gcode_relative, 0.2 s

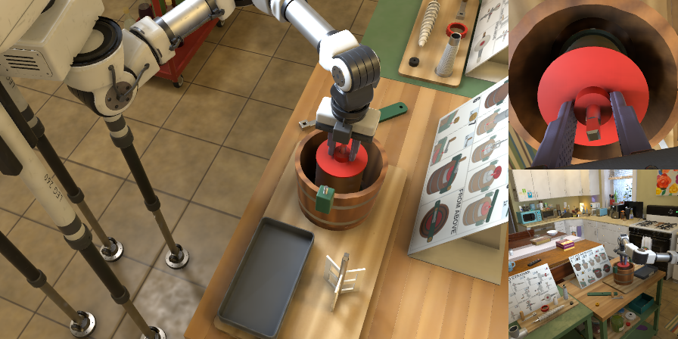R 713 11 195, 0 0 -100, 98 -21 0, 33. Camera 687 -621 987, -15 57 -81, 98 18 -5

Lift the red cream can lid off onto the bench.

G91 G1 X0.0 Y0.0 Z0.0 A0.0 B0.0 C0.0 S0.0
